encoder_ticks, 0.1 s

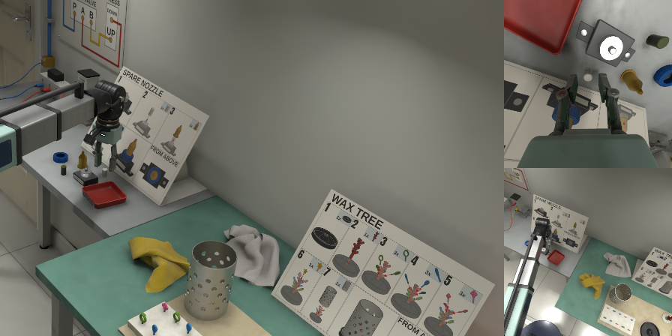R joints -19 91 118 118 0 -91 -8, 709 224 47, 0 0 -100, -45 89 0, 36. Torso joints 599. Camera -167 -1031 922, 69 55 -47, 68 -71 17
1836,3078,118,118,2051,1017,1957,36,599

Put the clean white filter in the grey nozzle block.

1835,3060,118,118,2051,1035,1957,36,599
